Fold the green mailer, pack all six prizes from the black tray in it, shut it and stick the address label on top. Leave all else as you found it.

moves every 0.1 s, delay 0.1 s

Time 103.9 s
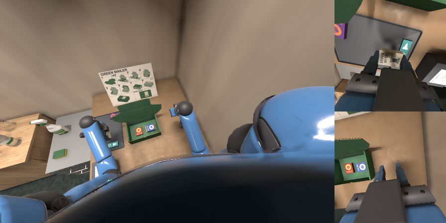C560 R511668343486590542595500532032e549654255 L401696312499600502533503406059e437653241

L555494508
L554494512
L554495514
L553496516499501499500
L553498518
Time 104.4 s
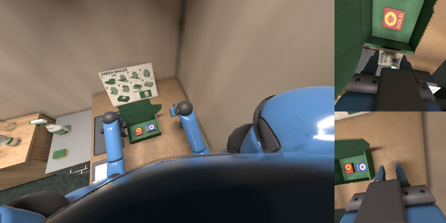C560 R511668343486590542595500532032e549654255 L430694319499600501531502405059e441653240

L553499520
L552500520
L552500521499499499500
L551502521
L543509518
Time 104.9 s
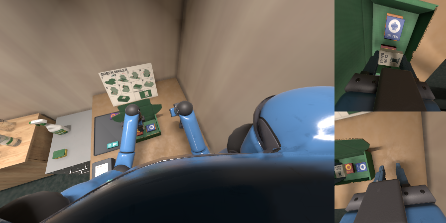C560 R511668343486590542595500532032e549654255 L456694329499600500532500405059e446651251

L532517513
L518525508
L507530503
L501527501
L499520500
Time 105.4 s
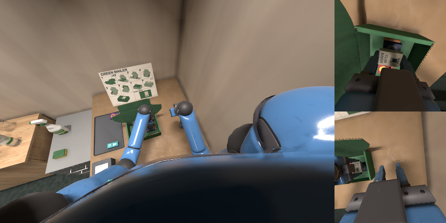C560 R511668343486590542595500532032e549654255 L465708332500600500532500405059e449650254

L499510500
L500503500500500500513
hold
hold
hold
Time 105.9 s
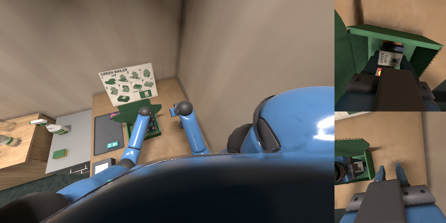C560 R511668343486590542595500532032e549654255 L465710332500600500532500405072e449650254

hold
hold
L500497500
L500484500
L500470500
L500465500
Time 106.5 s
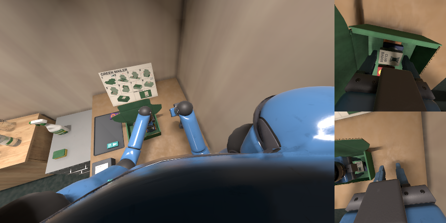C560 R511668343486590542595500532032e549654255 L465703332500600500532500405072e449650254

L497467498500500500472
L481480490500501499500
L464494481
L456501477500500498500
L454502477
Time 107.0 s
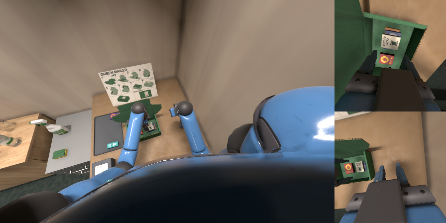C560 R511669343486590541595500532032e549654255 L454694327502600500531500405068e445652247

L454502477500501499500
L455502477500501499500
L456503478500501499500
L456505478
L455506477500501499500
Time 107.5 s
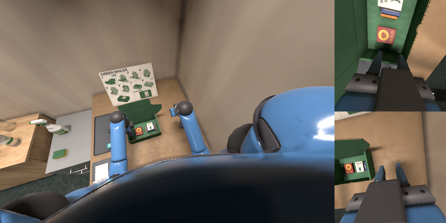C560 R511668343486590542595500532032e549654255 L429695314505600501530500405044e442654236

L455508477
L455509478501500499500
L456510478
L456511479500501500500
L459511480500501500500
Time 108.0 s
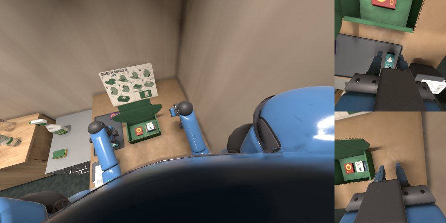C560 R511668343486590542595500532032e549654255 L403701301508600502529500404044e441654233

L473507488
L490502496
L499500500
hold
hold
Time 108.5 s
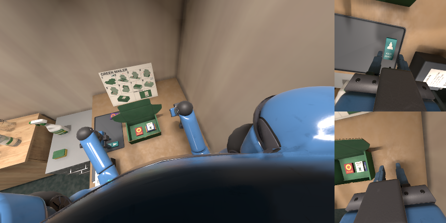C560 R511668343486590542595500532032e549654255 L396702297508600503529500404044e440654233

hold
L500512500
L500523500
L500524501
L500520501500500500500
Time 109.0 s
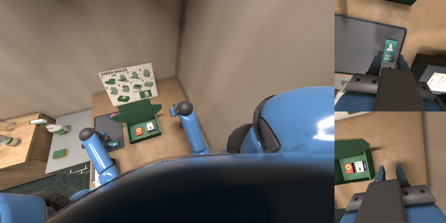C560 R511668343486590542595500532032e549654255 L396709297508600502529500404044e440654233

L501517501
L501514500
L501508500
hold
hold
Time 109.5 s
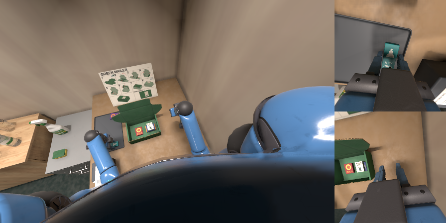C560 R511668343486590542595500532032e549654255 L397716298508600502529500404044e440654233

L500499500500500500480
hold
hold
hold
hold
hold
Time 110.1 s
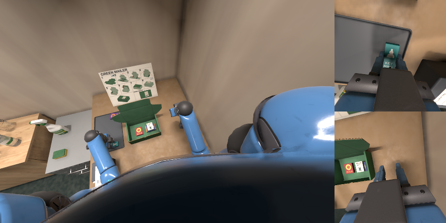C560 R511668343486590542595500532032e549654255 L397716298508600502529500404035e440654233

L500497500
L500484500
L500470500
L500464500
L500466499
L500479500
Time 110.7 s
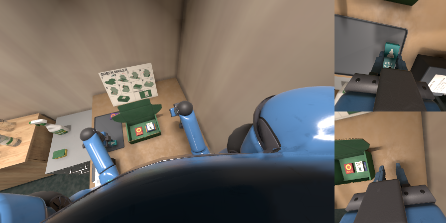C560 R511668343486590542595500532032e549654255 L396701298508600503529500404035e440654233

L500493500
hold
hold
L518494510
L536487520
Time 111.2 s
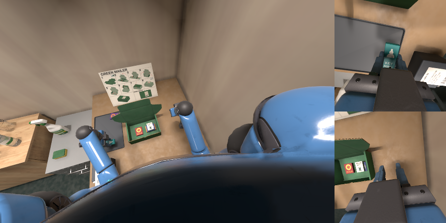C560 R511668343486590542595500532032e550654255 L400699300508600502529500404035e440654234

L543485523501499499500
L544487524
L543490525500499499500
L543494525
L543497526500499499500
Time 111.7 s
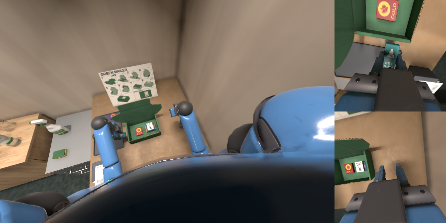C560 R511668343486590542595500532032e549654255 L420693311508600502530500405035e441654237

L543499526
L541502525500499500500
L536507522
L522519514
L509531506
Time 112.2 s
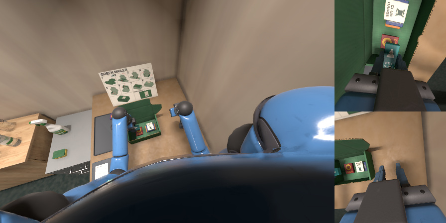C560 R511668343486590542595500532032e549654255 L441695324508600502531499405035e442653245

L502534501
L500530500
L500523500
L500516500
L500508500
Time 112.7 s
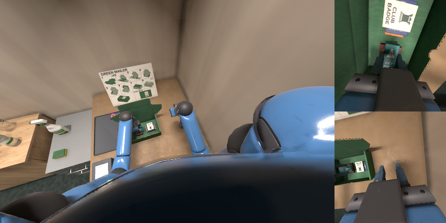C560 R511668343486590542595500532032e549654255 L442711325508600502532499405035e443653244

L500503499500500500513
L500500499
hold
hold
hold
hold
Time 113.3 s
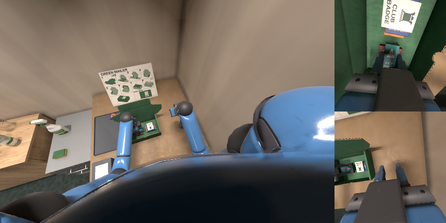C560 R511668343486590542595500532032e549654255 L442712325508600502532499405037e443653244

hold
hold
L500497500
L500481500
L500463501
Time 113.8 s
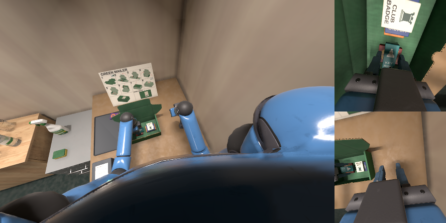C560 R511668343486590542595500532032e549654255 L442709325508600502532499405048e443653244

L500456500
L497459498500498500526
L480476491501491499500
L461495484502484498500
L452504481502480498500
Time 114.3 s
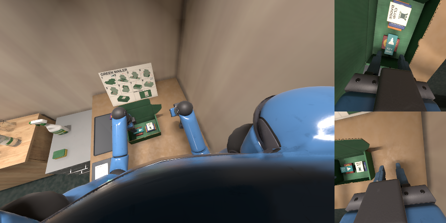C560 R511669343486590541595500532032e549654255 L433693321509599505543501410060e441653241

L450505483501480498500
L450505487501479498500
L450505493501478498500
L451506502500479498500
L452506513499479498500
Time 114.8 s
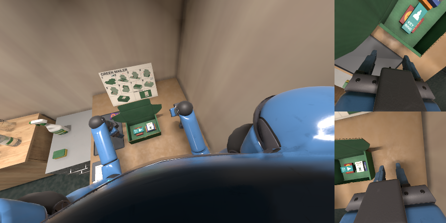C560 R511668343486590542595500532032e549654255 L407696316511599511575499434074e437653240

L454506523498478499500
L458506530497478499500
L467506538497478500500
L475505544498478501500
L485505548498479502500
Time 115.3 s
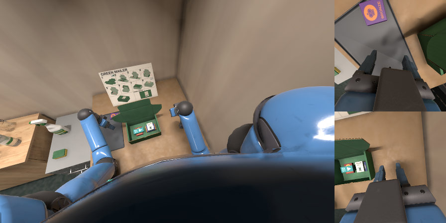C560 R511668343486590542595500532032e550654255 L387700333508599511595495470074e424646259

L493505551498479503500
L499505552498479504500
L502504549498481504500
L503502531499488502500
hold
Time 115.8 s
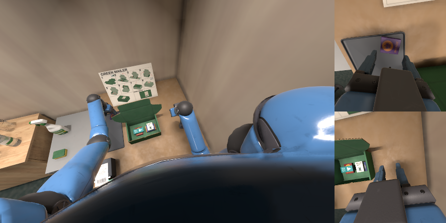C560 R511669343486590542595500532032e549654255 L385702357500600508600499504074e418633281

hold
hold
hold
hold
L501500501
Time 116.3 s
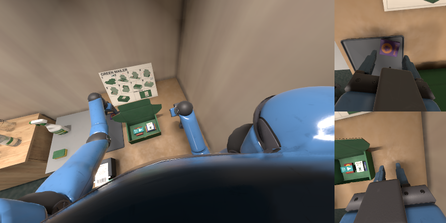C560 R511668343486590542595500532032e549654255 L385702358500600508600499504074e419633281

hold
hold
hold
L499511501
L498522503500501500500
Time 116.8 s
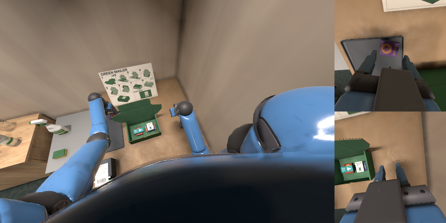C560 R511668343486590542595500532032e549654255 L385706359500600508600499504074e418632282

L498524503
L499520502
L500517501
L500514501
L500508501
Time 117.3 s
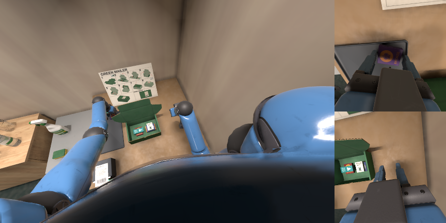C560 R511668343486590542595500532032e549654255 L384715359500600508600499503074e416627287

L500502500
hold
hold
hold
L500499500500500500480
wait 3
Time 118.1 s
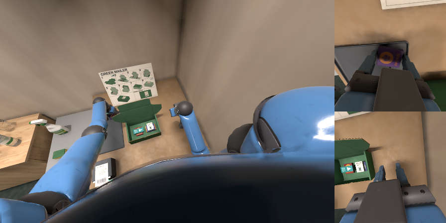C560 R511668343486590542595500532032e549654255 L384716359500600508600499503074e416626288

hold
hold
hold
hold
L500492500
L500477500
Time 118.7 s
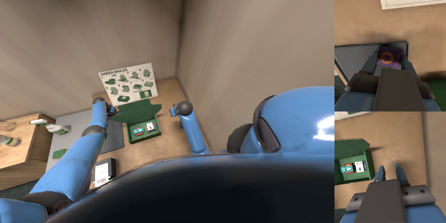C560 R511668343486590542595500532032e549654255 L384715359500600508600499503065e416627287

L500466500
L501462499
L501471499
L500487500
L500497501500500500500
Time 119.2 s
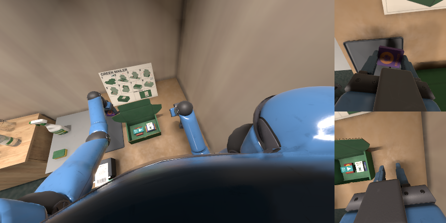C560 R511668343486590542595500532032e549654255 L384700359500600508600500503065e418632283

hold
hold
L500491480501500500500
L500483460502500499500
L503481450502499498500
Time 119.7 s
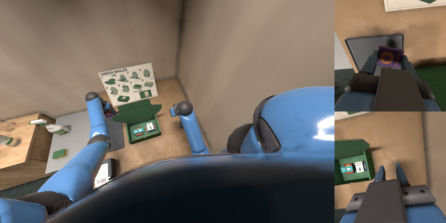C560 R511669342486590541595500532032e549654254 L385696351501599510600499503065e421639273

L505480449502499498500
L511483450501498499500
L517486453500497499500
L527490460500495500500
L538494468500494501500
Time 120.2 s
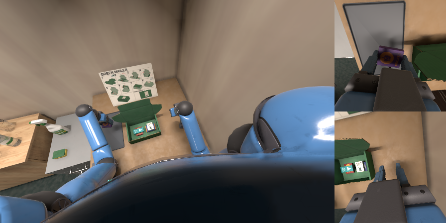C560 R511668343486590542595500532032e549654255 L393687326501599514600498508065e431650251

L546499479499493501500
L551503491499493500500
L554506500499493500500
L554507505498493499500
L553507508498493499500
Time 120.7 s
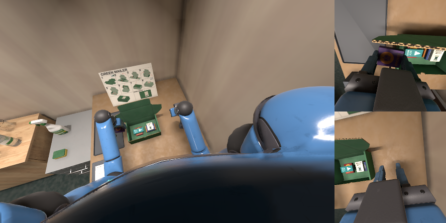C560 R511668343486590542595500532032e549654255 L420689322498599511598499522065e440653241

L553509508498492499500
L546514507499493500500
L535521506499495500500
L521527503
L508531501500499499500
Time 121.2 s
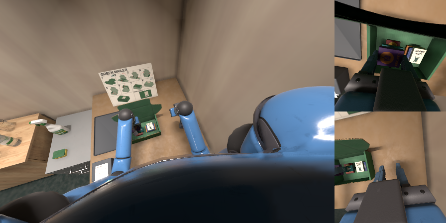C560 R511668343486590542595500532032e549654255 L441699325497600508595501532065e443653242

L502528500
L500521500
L500511500
L500503500500500500513
hold
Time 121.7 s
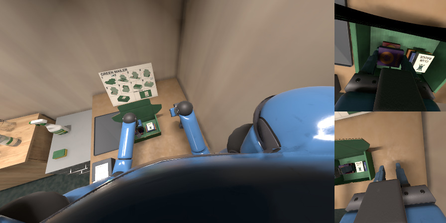C560 R511668343486590542595500532032e549654255 L442708326497600508595500532065e444653241

hold
hold
hold
L500500499
L500499499
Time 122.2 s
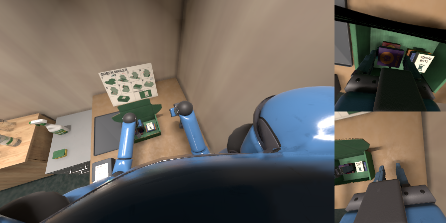C560 R511668343486590542595500532032e549654255 L442708325497600508595500532078e444653241

L500488500
L500473500
L500465500
L500465500500501500460
L495472498501507499460
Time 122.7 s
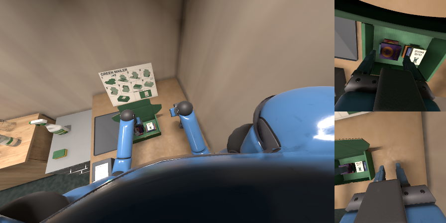C560 R511668343486590542595500532032e549654255 L442693325498600509595499530078e444653242

L488482496502515499460
L485487494503519498500
L485488493503520498460
L490492495502513499474
L496497499501505500500
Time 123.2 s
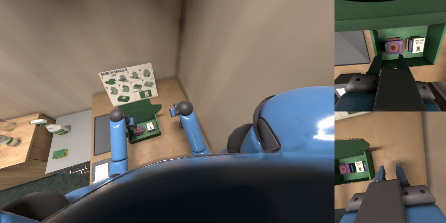C560 R511668343486590542595500532032e550654255 L435687323504599514600496502032e443653239

hold
hold
hold
hold
hold
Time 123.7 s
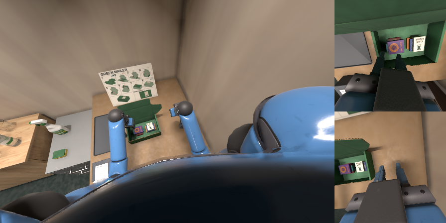C560 R511668343486590542595500532032e549654255 L435687323504599514600496501032e442653239

hold
B497500500
B488502500
B474505499
B460507499
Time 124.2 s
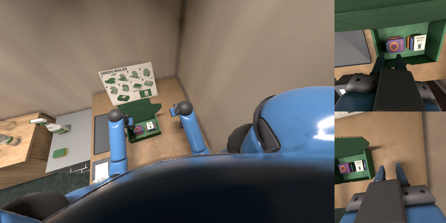C561 R511669341486590541595500532032e549654252 L435687321504599513600496501032e443653236

B450508499
B445509499
B446510499
B453508499
B465506499
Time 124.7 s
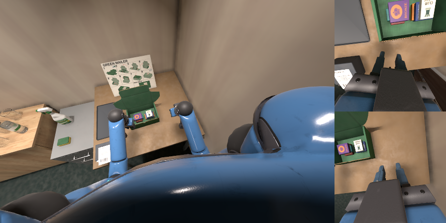C560 R511668344486590542595500532032e549654257 L435686324504599514600496501032e442654241

B480503500
hold
hold
L500501503
hold
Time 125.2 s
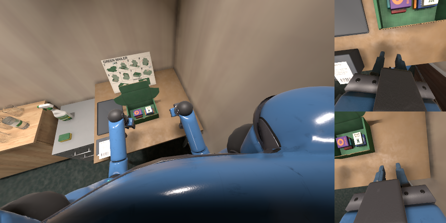C561 R511669342486590541595500532032e549654254 L435687322504599513600496501032e442653238

hold
hold
hold
hold
hold
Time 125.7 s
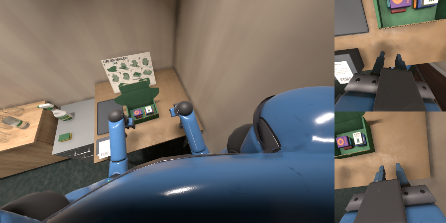C560 R511668343486590542595500532032e549654255 L435687323504599514600496501032e442653240

R490499517499487499500 L488491516502511499500
R480497531499475498500 L475482530504522498500
R477497538499471498500 L470479536504526498500
R476498538498471498500 L470479537504527498500
R477498537498471499500 L472479537504527498500
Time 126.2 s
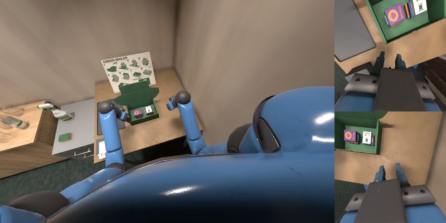C560 R500667360472592529570499571032e542653274 L422677339514598517591494460032e436650255

R478497536499470499500 L473478536505526498500
R480496535499470498500 L474478536505526498500
R479496535499471498500 L474479537505527498500
R479497536499471499500 L475482538505528498500
R479497536499471499500 L477485539504528498500
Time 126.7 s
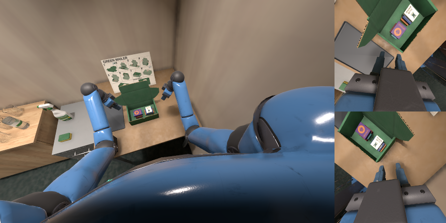C560 R488666380464593508521500598032e533643302 L407667360527595514559496419032e423636279

R481497533499473498500 L482490539504526498500
R483497530500475498500 L486495537503524498500
R485497528500477499500 L491498526503518499500
R486497527500478499500 L496498511502508500500
R487497525500479499500
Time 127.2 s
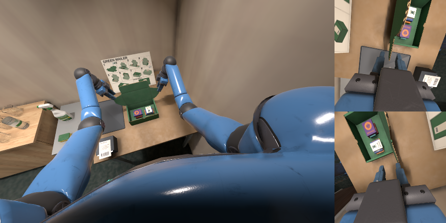C560 R479665396467594490475502597032e525624325 L402664373533594508531498405032e414618295

R491497516500486499500 L501500499
hold
hold
hold
R500500500
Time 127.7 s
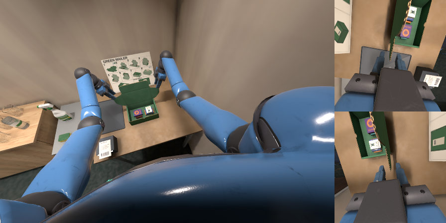C560 R478664399468594487467502594032e522616331 L402665373533594509531498405032e415618295

hold
R498505499 L502504500
R495516497 L506516500
R492525495500501500500 L509525500500499499500
R491529494 L511528501500498499500
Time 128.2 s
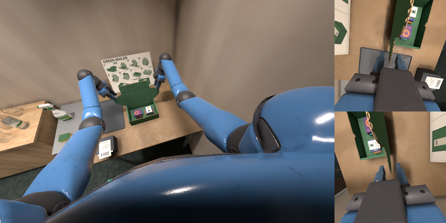C560 R475673397468594487468502595032e521617330 L405672373533594509532498405032e416619294

R492524495501501500468 L509523501501499500468
R496512497 L505513500
R499502499
hold
hold
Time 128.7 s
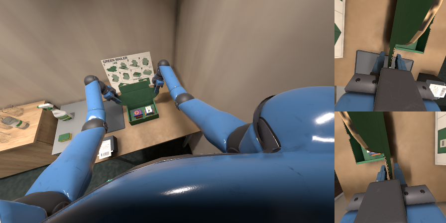C560 R473677396468594488469502595009e520618329 L407677373533594510533498406020e417621293

hold
hold
hold
R500500499500504500500 L500499499500496500500
R501500496500514501500 L502499496500486500500
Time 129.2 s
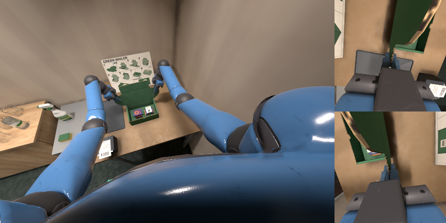C560 R473677396468594489471502596007e521619328 L407677373533594510535498406006e418622293

R501500492501522501500 L503499493501479501500
R501500490502525501500 L505500491502476501500
R501500490502525501500 L506500491502475500500
R500500490502525501500 L507500492502475500500
R499500490502525502500 L507500493502475500500
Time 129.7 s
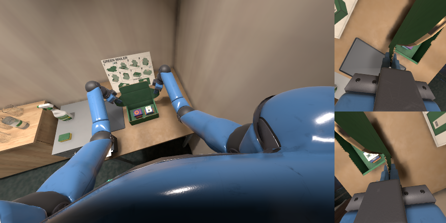C560 R474677392466594507515498599007e524633315 L409677370524593527572502431006e424635280

R499501490502524502500 L507501493503476500500
R498501490502524502500 L507501493503476500500
R498501490503525502500 L508501493503476500500
R497501490503524503500 L508501494504476499500
R497501491503524504500 L509501495504476499500
